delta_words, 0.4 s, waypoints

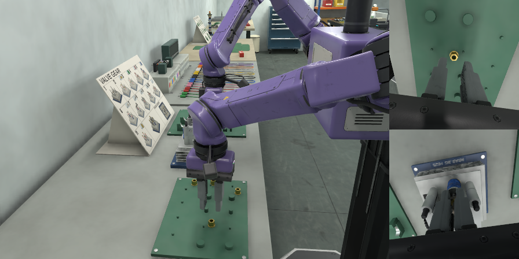R 51 380 941, -1 100 0, -13 0 -99, 9. L 24 432 599, 0 100 0, -97 0 24, 24. Base. Camera 496, -1 39 92, 100 3 0

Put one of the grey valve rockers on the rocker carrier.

R away 1 open 15 L right 0 tipaway 0 B500500500
